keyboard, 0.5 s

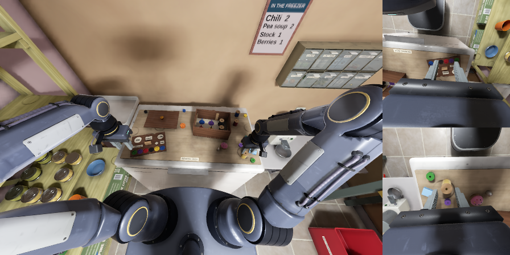R 316 654 324, 0 100 0, -100 0 -3, 42. L -278 475 258, 1 100 0, -100 1 4, 38. Base. Head 2 53. Camera 737, 0 80 60, 100 0 0

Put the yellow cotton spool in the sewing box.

R> a2 f25 s1
